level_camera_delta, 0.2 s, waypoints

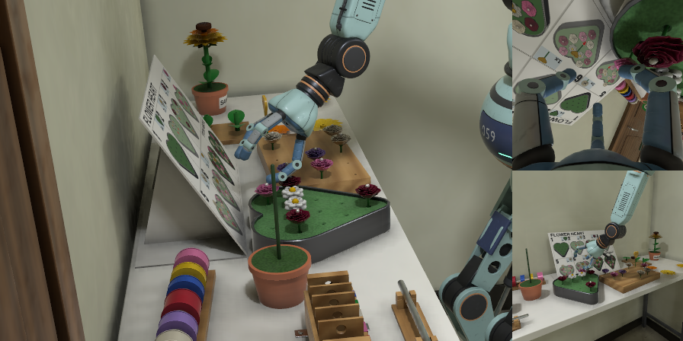R -46 536 1378, -70 63 -34, 49 7 -87, 72, tips 0 -44 146, 42 18 146, -38 22 147. Base. Camera 1442, -3 37 93, 100 8 0

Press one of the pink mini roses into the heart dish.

R511479508510497489527t500500500i538518493m500500500 B499500500
